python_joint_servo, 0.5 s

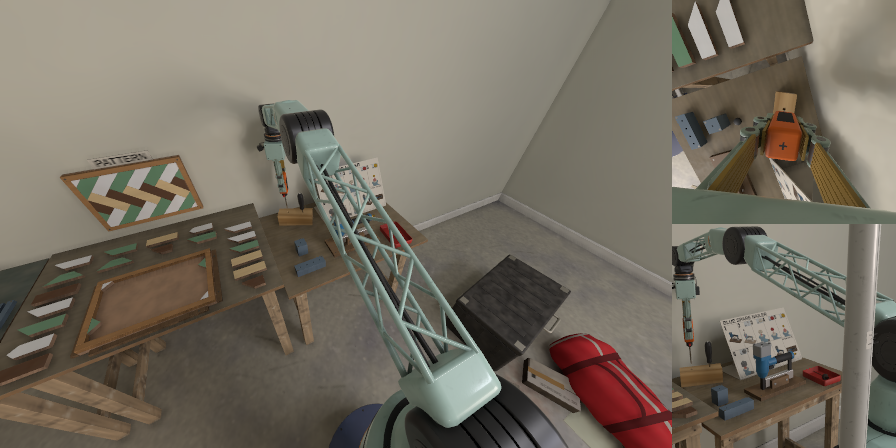R joints -7 69 34 0 77 -67, 1110 136 247, -1 0 -100, 96 -28 -1, 41. Torso joints 150. Base. Head -18 41. Camera 61 184 867, 72 -23 -66, -30 -95 0
arm.servo_j([-0.124, 1.203, 0.599, 0.006, 1.348, -1.161])
arm.gripper.move(0.041)
torso.move(0.150)
base.move(0.000, 0.000, 0.000)
head.move(-0.310, 0.719)

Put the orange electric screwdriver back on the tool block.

arm.servo_j([-0.123, 1.220, 0.632, 0.007, 1.297, -1.163])
arm.gripper.move(0.032)
head.move(-0.311, 0.719)
